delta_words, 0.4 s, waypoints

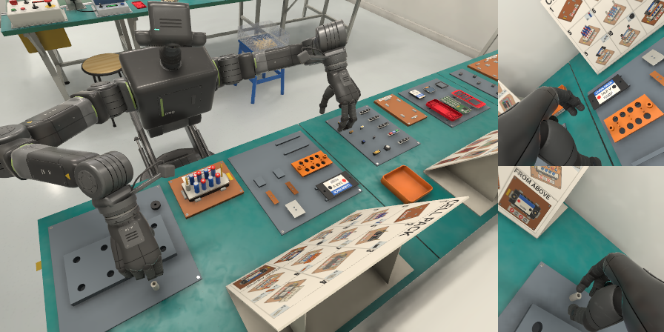R -172 572 219, -1 100 0, 51 0 -86, 10, tips 15 29 124, 15 64 126, 6 44 75, -10 40 65, -21 39 59. L 273 491 632, 0 100 0, -51 0 86, 73, tips 15 -3 124, 24 -91 125, 6 -91 125, -10 -41 66, -21 -39 60. Base. Camera 639, 4 75 66, 100 -5 0

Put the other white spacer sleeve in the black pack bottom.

R left 4 down 12 near 28 tipaway 0 open 1t500500500i500501499m500499500r500500499l500500500 L right 0 open 1t500501500i500500500m500500500r500500499l500500500 B500500500
